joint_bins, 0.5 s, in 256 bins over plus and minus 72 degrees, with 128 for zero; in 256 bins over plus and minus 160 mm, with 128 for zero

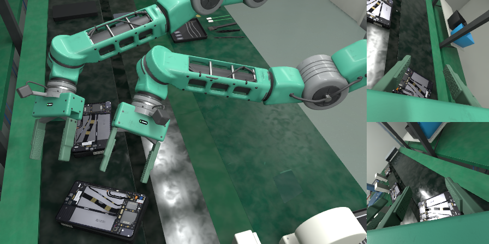R joints 8 39 44 1 76 -66 145, 775 -168 226, 60 63 -49, 53 -77 -35, 80. L joints -37 43 -3 61 97 95 71, 667 -28 230, 72 46 -52, 69 -57 44, 80. Torso joints 311. Base. Camera 793 328 781, -42 -53 -74, -79 61 1

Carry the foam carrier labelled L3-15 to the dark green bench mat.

128 128 128 128 128 128 128 198 128 128 128 128 128 128 127 196 105 128 128 128
